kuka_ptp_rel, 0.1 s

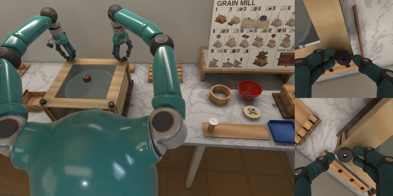R joints 109 30 -76 51 101 -97 -87, 574 -52 1070, -1 0 -100, -67 74 1, 32, tips 0 -25 146, 12 24 147, -12 24 147. L joints 105 50 -83 49 -77 96 86, 609 268 1068, -1 0 -100, 44 90 0, 31, tips 0 24 146, 12 -23 147, -12 -24 146. Torso joints 478. Base. Camera -261 -201 1667, 66 4 -75, -2 -100 -6

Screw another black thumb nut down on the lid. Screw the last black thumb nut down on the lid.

R: PTP_REL {A1 0.39, A2 -0.17, A3 -1.01, A4 -0.28, A5 0.66, A6 0.39, A7 -12.09}
R: GRIP(31.9)
L: PTP_REL {A1 0.08, A2 -0.04, A3 -0.47, A4 -0.33, A5 0.61, A6 -0.25, A7 11.75}
L: GRIP(31.1)
